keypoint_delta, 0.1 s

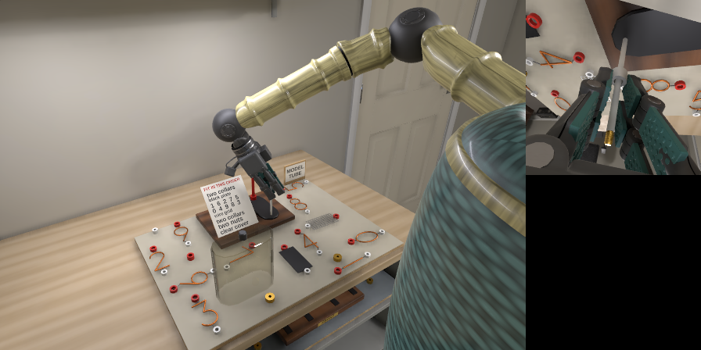R 22 524 855, 50 86 2, -3 0 100, 15. Base. Camera 648, -1 49 87, 100 2 0

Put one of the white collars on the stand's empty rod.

R500534499500500505500500496 B500500500
